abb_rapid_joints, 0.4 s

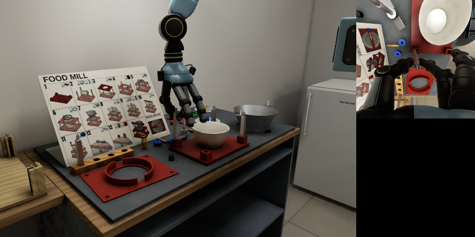R joints 26 50 27 117 -49 28 -124, 611 -30 142, -5 0 -100, -96 29 4, 7, tips 0 -16 174, 30 94 176, 0 15 177, -30 95 176. Torso joints 687. Base. Camera 175 722 393, 47 -83 -29, -87 -50 0
MoveAbsJ [25.6,49.5,27.2,117.2,-48.8,28.1,-124.1], vmax, fine, tool0;
g_MoveTo 7.3;
Set_thumb [0.0,-15.5,174.4];
Set_index [30.3,94.4,176.2];
Set_middle [0.0,15.1,177.0];
Set_ring [-30.3,95.0,176.0];
Set_torso [686.6];
Set_base [0.0,0.0,0.0];

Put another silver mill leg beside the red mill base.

MoveAbsJ [25.4,49.8,26.9,117.1,-49.1,27.8,-123.9], vmax, fine, tool0;
g_MoveTo 0.0;
Set_thumb [0.0,3.0,166.1];
Set_index [30.3,94.3,176.2];
Set_middle [0.0,-14.8,162.0];
Set_ring [-30.3,94.9,176.0];
